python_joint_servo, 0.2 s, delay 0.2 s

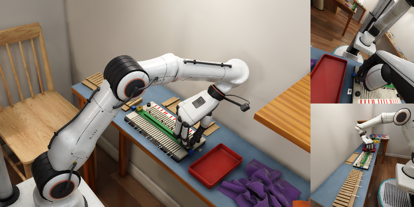R joints 9 32 77 -49 139 133, 540 -84 59, 0 1 -100, -96 27 0, 1, tips 22 57 175, 34 81 178, 9 76 175, -14 57 94, -30 56 85. Torso joints 340. Base. Camera -182 -648 936, 53 57 -62, 77 -63 8
arm.servo_j([0.166, 0.551, 1.335, -0.855, 2.431, 2.317])
arm.gripper.move(0.001)
arm.move_thumb(0.022, 0.057, 0.175)
arm.move_index(0.034, 0.081, 0.178)
arm.move_middle(0.009, 0.076, 0.175)
arm.move_ring(-0.014, 0.057, 0.094)
arm.move_little(-0.030, 0.056, 0.085)
torso.move(0.340)
base.move(0.000, 0.000, 0.000)

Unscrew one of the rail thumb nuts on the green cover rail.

arm.servo_j([-0.026, 0.414, 1.553, -1.099, 2.120, 1.816])
arm.gripper.move(0.016)
arm.move_thumb(0.020, 0.047, 0.178)
arm.move_middle(0.009, 0.087, 0.180)
